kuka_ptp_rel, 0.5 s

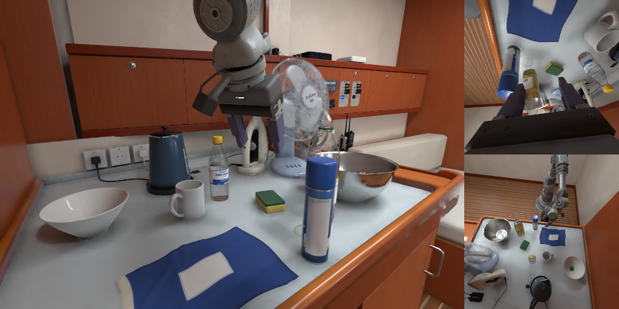R joints -68 14 -12 109 -32 54 98, 362 328 253, 47 -15 -87, 38 92 4, 66. Torso joints 121. Camera -50 299 331, 95 19 -25, 19 -98 -2

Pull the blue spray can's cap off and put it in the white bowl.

PTP_REL {A1 3.74, A2 -3.62, A3 -3.66, A4 5.16, A5 2.42, A6 4.76, A7 7.83}
